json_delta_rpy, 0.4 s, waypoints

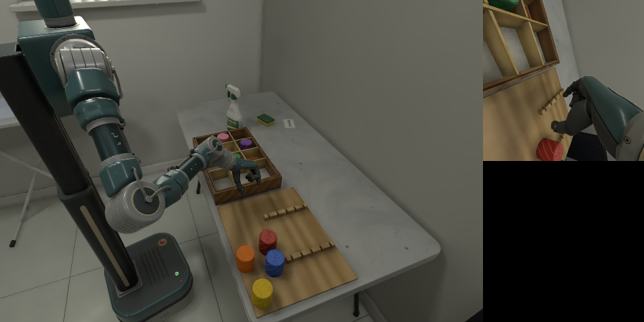R 435 -322 143, 10 -47 -87, 98 19 1, 39, tips 15 10 125, 15 84 125, 6 43 74, -10 40 66, -21 39 59. Base. Camera 47 -879 815, 41 66 -63, 85 -53 0

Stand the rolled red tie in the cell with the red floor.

{"arm": {"position": {"x": -43.9, "y": -161.0, "z": -27.6}, "rotation": {"roll": -0.7, "pitch": -0.2, "yaw": -9.2}, "thumb": {"thumb_x": 0.1, "thumb_y": -0.2, "thumb_z": 0.0}, "index": {"index_x": 0.0, "index_y": 0.2, "index_z": 0.0}, "middle": {"middle_x": 0.0, "middle_y": 0.0, "middle_z": 0.1}, "ring": {"ring_x": 0.0, "ring_y": 0.0, "ring_z": -0.1}, "little": {"little_x": 0.4, "little_y": 0.0, "little_z": -0.4}}, "base": {"forward": 0.0, "left": 0.1, "turn_left": 0.0}}
